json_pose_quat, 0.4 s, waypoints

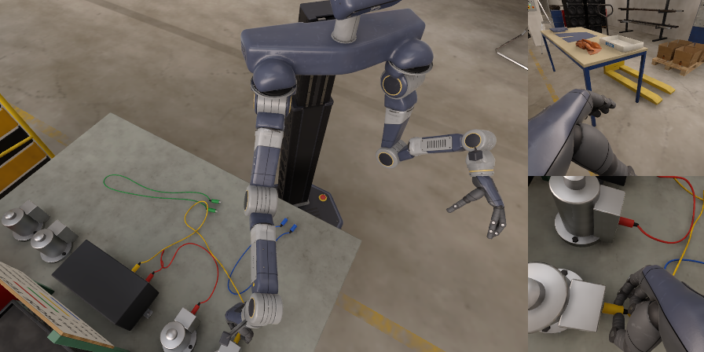R 614 -440 855, 47 -4 -88, -78 -48 -40, 1, tips 12 36 105, 18 57 108, 6 45 63, -10 44 56, -22 42 51. L 509 278 1037, 37 -52 -77, -89 -43 -14, 96, tips 15 12 123, 21 -106 124, 4 -106 125, -13 -107 122, -28 -104 102. Base. Camera 741 -412 1838, -55 15 -82, 25 97 1
{"right": {"position": [0.614, -0.440, 0.855], "rotation": [0.107, -0.830, 0.500, -0.221], "gripper": 0.001, "thumb": [0.012, 0.036, 0.105], "index": [0.018, 0.057, 0.108], "middle": [0.006, 0.045, 0.063], "ring": [-0.010, 0.044, 0.056], "little": [-0.022, 0.042, 0.051]}, "left": {"position": [0.509, 0.278, 1.037], "rotation": [0.120, 0.783, -0.522, 0.316], "gripper": 0.096, "thumb": [0.015, 0.012, 0.123], "index": [0.021, -0.106, 0.124], "middle": [0.004, -0.106, 0.125], "ring": [-0.013, -0.107, 0.122], "little": [-0.028, -0.104, 0.102]}, "base": [0.000, 0.000, 0.000]}

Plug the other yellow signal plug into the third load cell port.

{"right": {"position": [0.623, -0.447, 0.858], "rotation": [0.108, -0.830, 0.498, -0.226], "gripper": 0.000, "thumb": [0.018, 0.053, 0.096], "index": [0.023, 0.039, 0.096], "middle": [0.007, 0.045, 0.063], "ring": [-0.010, 0.044, 0.055], "little": [-0.022, 0.042, 0.050]}, "left": {"position": [0.510, 0.277, 1.037], "rotation": [0.120, 0.783, -0.522, 0.315]}}
